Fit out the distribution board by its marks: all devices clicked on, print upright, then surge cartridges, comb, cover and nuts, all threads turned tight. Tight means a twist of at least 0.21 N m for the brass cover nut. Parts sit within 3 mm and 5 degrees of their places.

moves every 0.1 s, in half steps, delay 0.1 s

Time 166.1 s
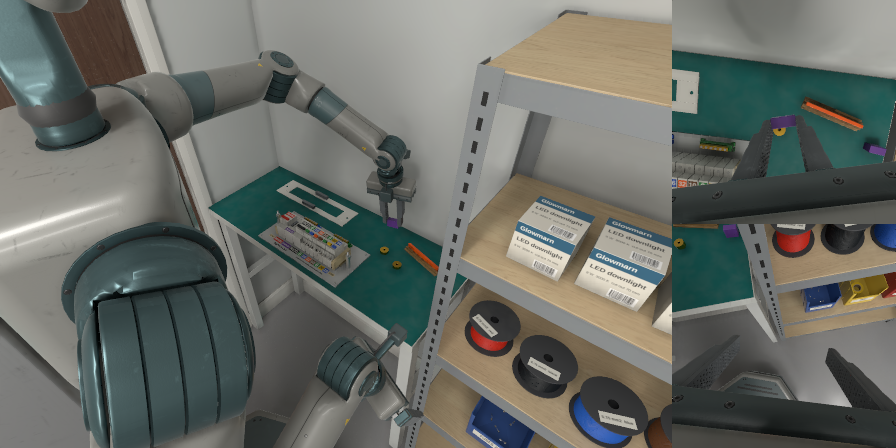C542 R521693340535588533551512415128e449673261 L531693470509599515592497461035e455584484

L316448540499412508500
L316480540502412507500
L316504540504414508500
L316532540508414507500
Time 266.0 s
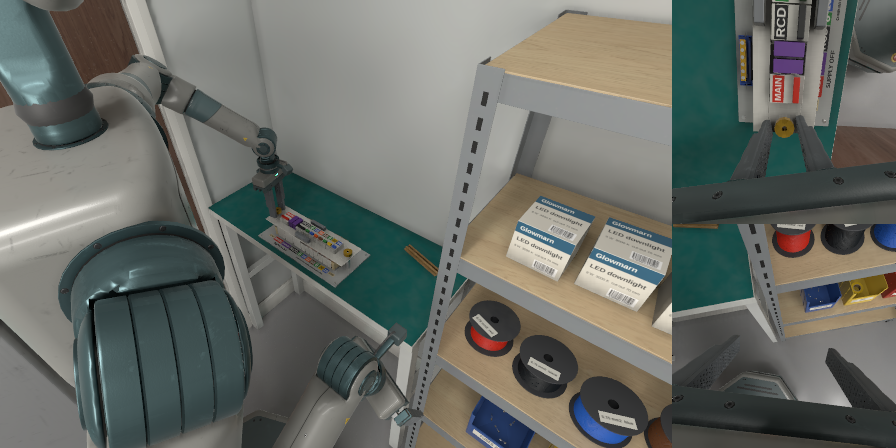C542 R521693340535588533551512415128e449673261 L441708502500600500449500414036e375587492

L499496497500590500500e506496502
L499496497500626500500
L501496498500642500500
L501496498500646500500
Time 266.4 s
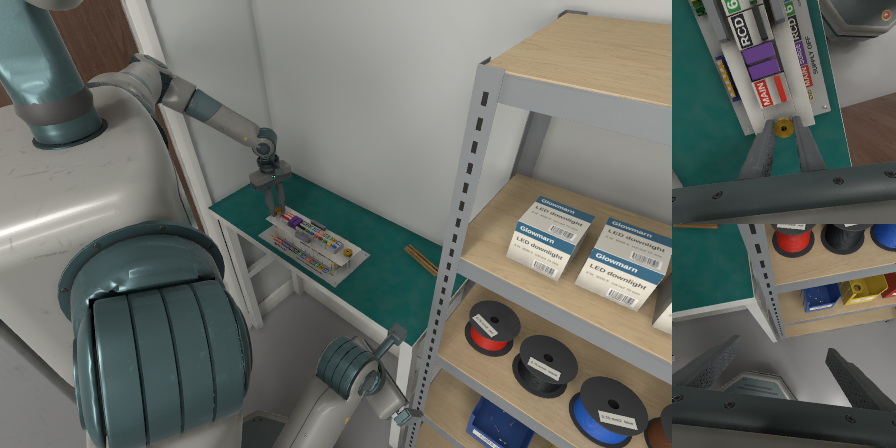C542 R521693340535588533551512415128e449673261 L441708502500600500412500452026e376587492

L501496498500648500500
L499496497500650500500
L499496497500650500500e507496503
L499496497500650500500
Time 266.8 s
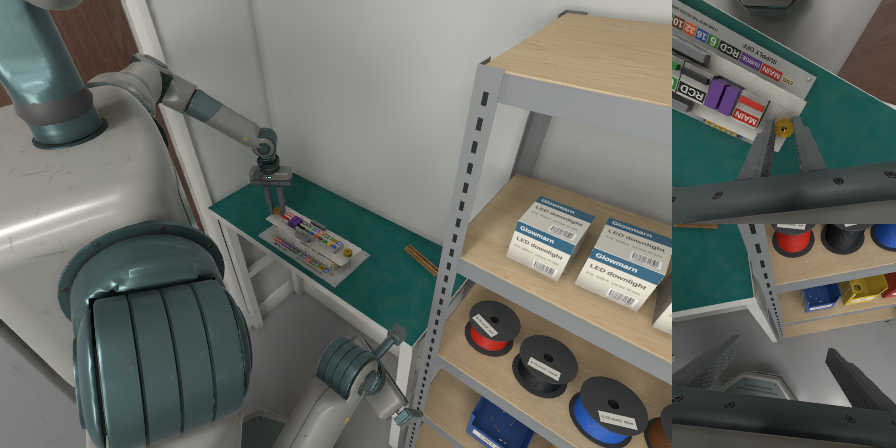C542 R521693340535588533551512415128e449673261 L441708502500600500402500521026e376587492

L499496497501648498500
L499496497501648498500
L499496497500648500500
L499496497500650500500
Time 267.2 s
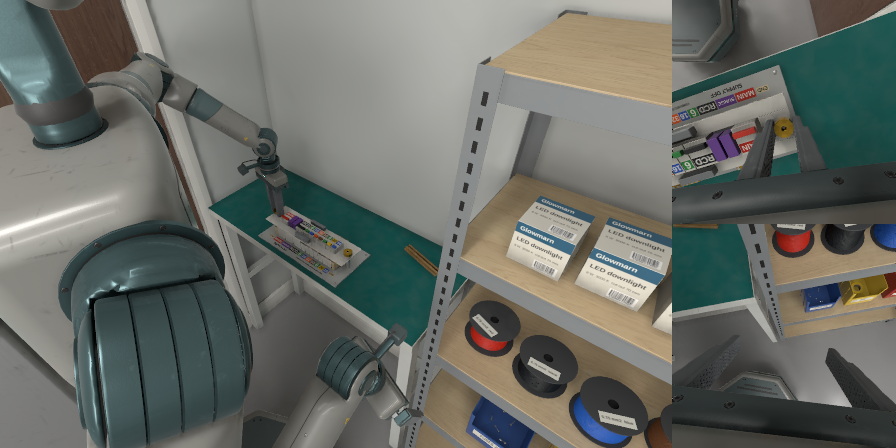C542 R521693340535588533551512415128e449673261 L441708502500600500456500590026e377586492

L499496497500650500500e506496502
L499496497500650500500
L499496497500650500500
L499496497500650500500
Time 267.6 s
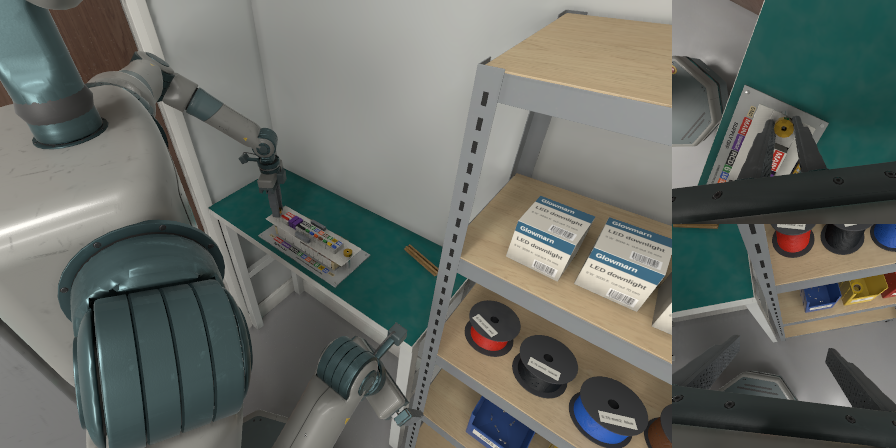C542 R521693340535588533551512415128e449673261 L441708502500600500534500594026e377585492

L498496499500650500500
L498496499500648500500
L498496499500648500500e507496503
L498496499500648500500
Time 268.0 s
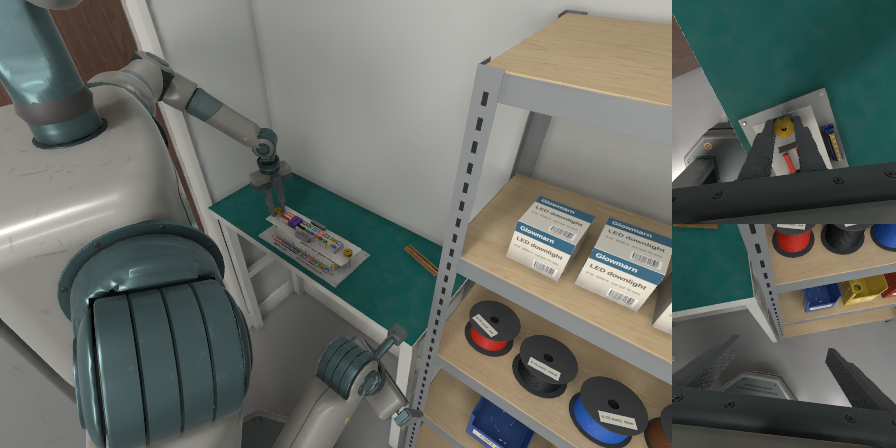C542 R521693340535588533551512415128e449673261 L441708502500600500587500549026e377585492

L498496499500650500500
L500496500500650500500
L500496500500650500500
L500496500500648500500
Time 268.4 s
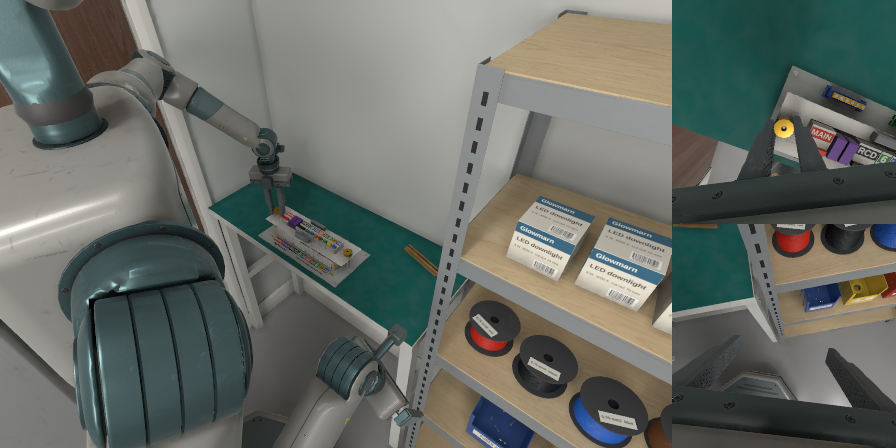C542 R521693340535588533551512415128e449673261 L441708502500600500592500462026e378585493

L500496500500642500500e506494502
L500496500500604500500
L501496498500554500510
L501496498500480500500
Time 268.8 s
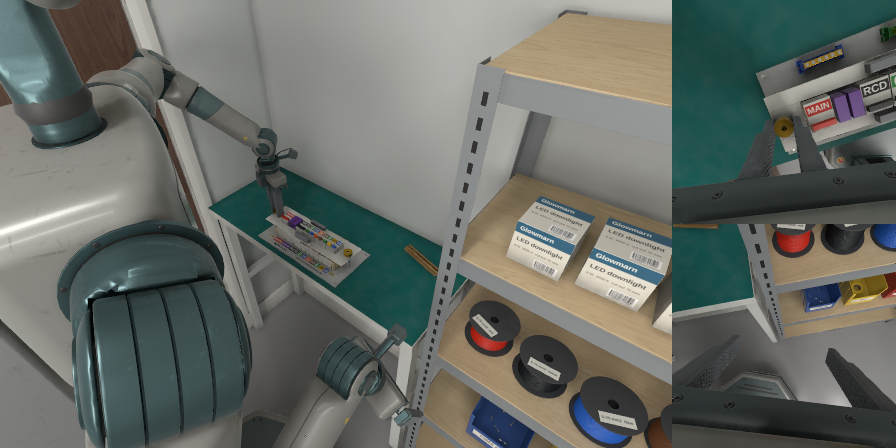C542 R521693340535588533551512415128e449672261 L441708502500600500553500415036e378584493

L499496497500420500500
L499496497500378500500
L499496497500360500500
L500498496500354500500
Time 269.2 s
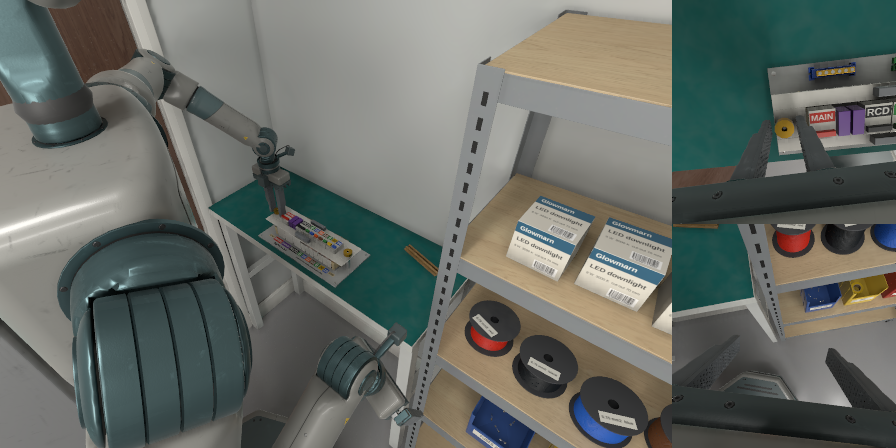C542 R521693340535588533551512415128e449672261 L441708502500600500583500444036e378584493

L499498497500352500500e502500501
L499498497500352500500
L499496497500352500500
L499496497500352500500
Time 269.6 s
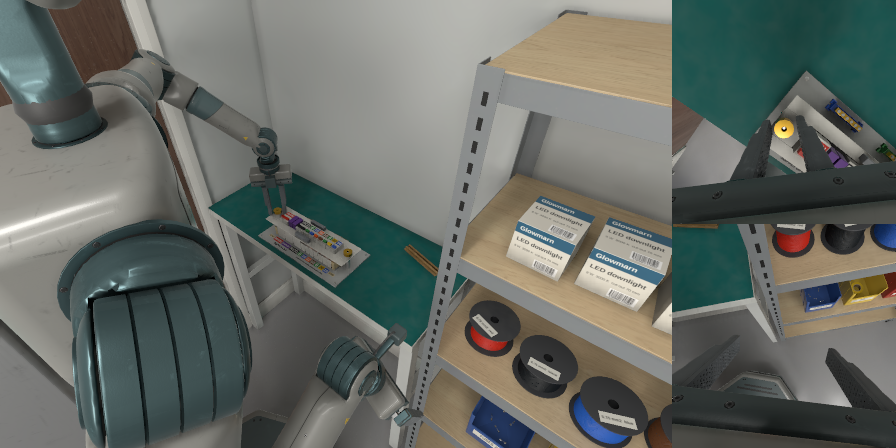C542 R521693340535588533551512415128e449673261 L441708502500600500596500529036e378585493

L499496497500350500500
L499498497500350500500
L499498497500350500500
L499498497500352500500
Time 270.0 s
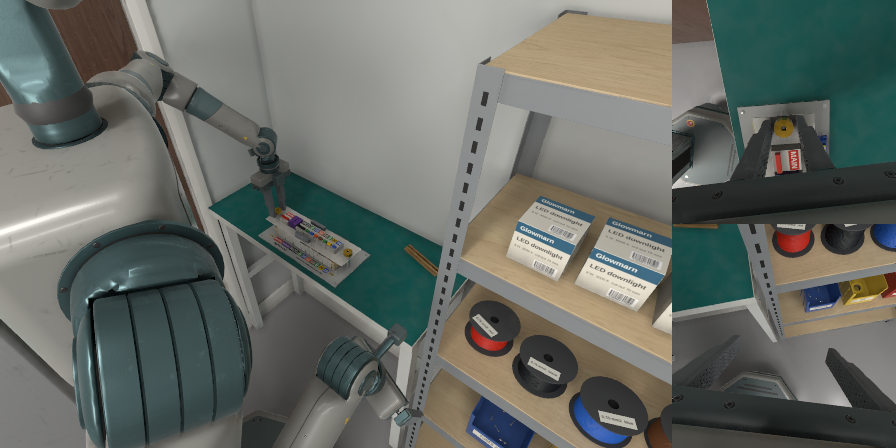C542 R521693340535588533551512415128e449673261 L441708502500600500554500584036e377585493

L499498497500352500500e502500501
L501498498502352501500
L501498498502350501500
L501496496500350500500
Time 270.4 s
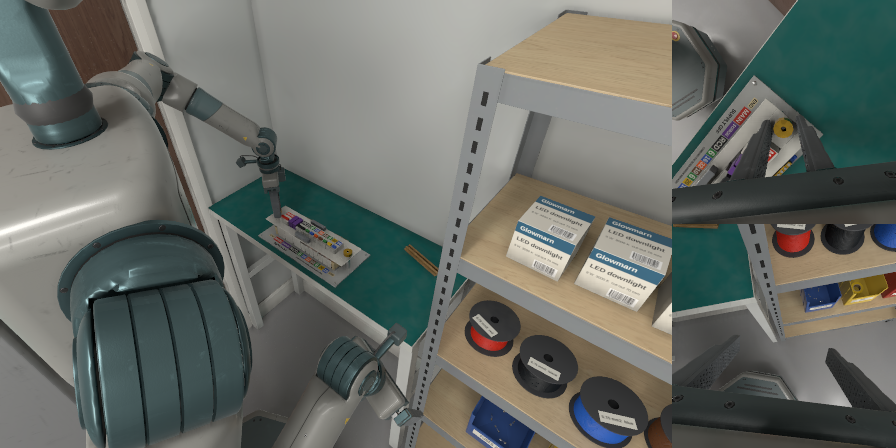C542 R521693340535588533551512415128e449673261 L441708502500600500467500594036e377586492

L499496497500350500500
L499496497500350500500
L499498497500352500500
L499498497500352500500e502500501
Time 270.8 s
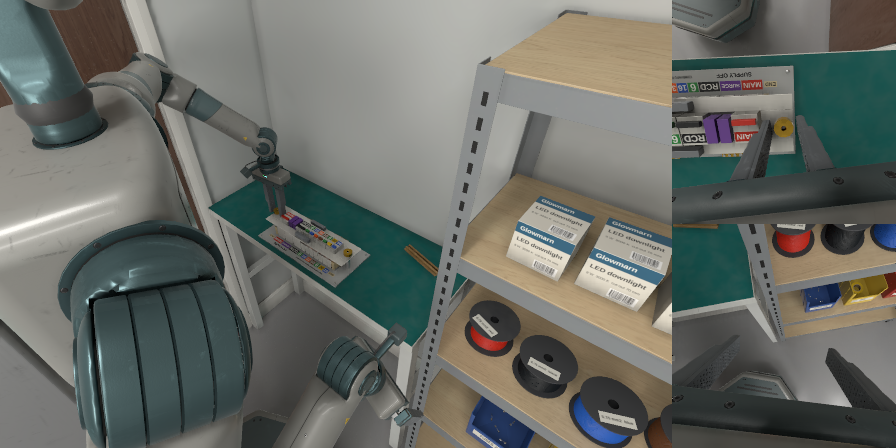C542 R521693340535588533551512415128e449673261 L441708502500600500414500550036e376586492

L499498497500352500500
L501496498500350500500
L499498497500350500500
L499498497500350500500
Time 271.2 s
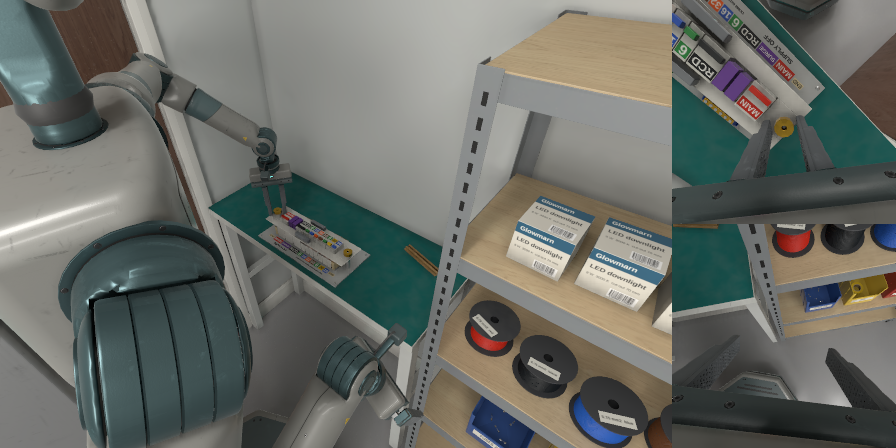C542 R521693340535588533551512415128e449673261 L441708502500600500404500473036e376586492

L499498497500358500500
L501496498500396500500
L499498497499440502500
hold
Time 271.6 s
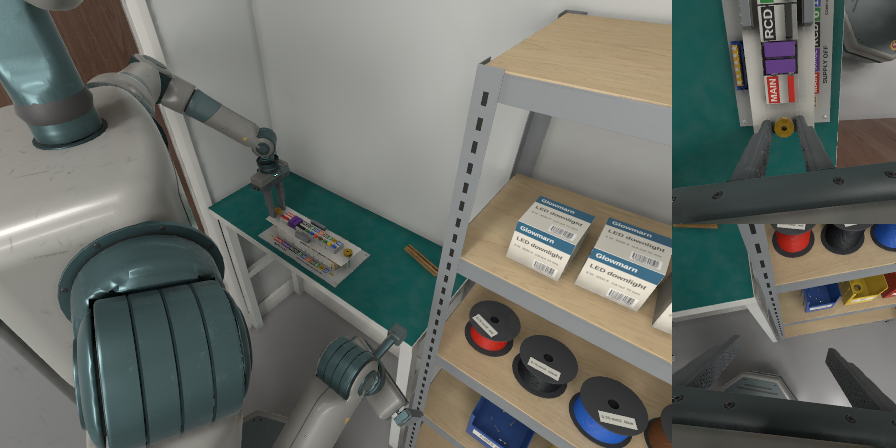C542 R521693340535588533551512415128e449673261 L441708502501600500444500417036e375587492

hold
hold
hold
L499496497502544501477
L499496497503590499500
